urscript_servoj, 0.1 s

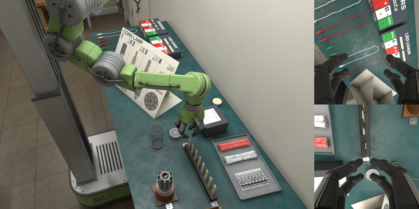R joints 34 -27 76 48 139 119 -74, 395 -408 894, -1 0 -100, -100 1 1, 14, tips 18 -15 147, 18 15 147, -18 14 147, -18 -15 146. L joints 44 -29 89 57 118 158 -132, 370 438 1039, 8 -7 -99, 92 -39 10, 80, tips 18 48 147, 18 -48 147, -18 -48 147, -18 48 147. Torso joints 795. Base. Camera 100 -925 1656, 21 66 -72, 95 -31 -1
servoj([0.5902, -0.4797, 1.3247, 0.8385, 2.4293, 2.0836, -1.2921]) # right
rq_move(227) # right
set_thumb([0.018, -0.015, 0.147]) # right
set_index([0.018, 0.015, 0.147]) # right
set_middle([-0.018, 0.014, 0.147]) # right
set_ring([-0.018, -0.015, 0.146]) # right
servoj([0.7611, -0.5011, 1.5591, 0.9871, 2.0550, 2.7569, -2.3085]) # left
rq_move(93) # left
set_thumb([0.018, 0.048, 0.147]) # left
set_index([0.018, -0.048, 0.147]) # left
set_middle([-0.018, -0.048, 0.147]) # left
set_ring([-0.018, 0.048, 0.147]) # left
set_torso([0.795])
set_base([0.000, 0.000, 0.0000])

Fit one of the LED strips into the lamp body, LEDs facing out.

servoj([0.5898, -0.4761, 1.3163, 0.8372, 2.4359, 2.0736, -1.2919]) # right
set_index([0.018, 0.016, 0.147]) # right
set_middle([-0.018, 0.015, 0.147]) # right
set_ring([-0.018, -0.015, 0.147]) # right
set_thumb([0.018, 0.049, 0.147]) # left
